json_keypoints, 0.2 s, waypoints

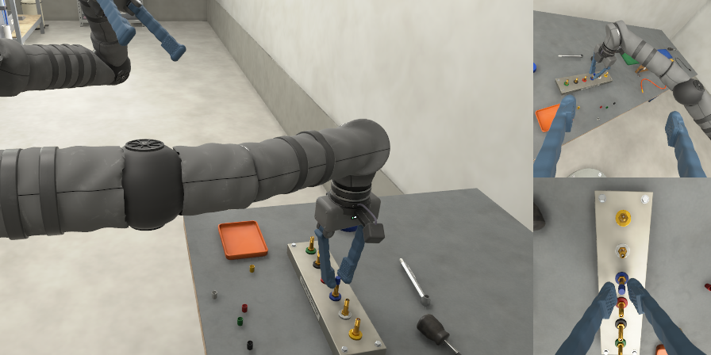R 699 -29 922, 0 1 -100, -95 -30 0, 16. L 386 179 1274, 56 -64 -53, -53 -77 37, 124. Camera 467 -668 1469, 13 87 -47, 99 -12 5
{"right": {"points": [698.4, -30.2, 1042.4, 715.7, -23.5, 922.5, 681.4, -34.4, 922.4]}, "left": {"points": [318.3, 255.3, 1337.1, 347.5, 123.5, 1300.4, 423.5, 233.7, 1247.4]}}

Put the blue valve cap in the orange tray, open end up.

{"right": {"points": [700.6, -30.0, 1042.4, 718.1, -36.0, 922.5, 684.8, -22.2, 922.4]}, "left": {"points": [318.2, 255.3, 1337.1, 347.4, 123.5, 1300.5, 423.5, 233.6, 1247.5]}}
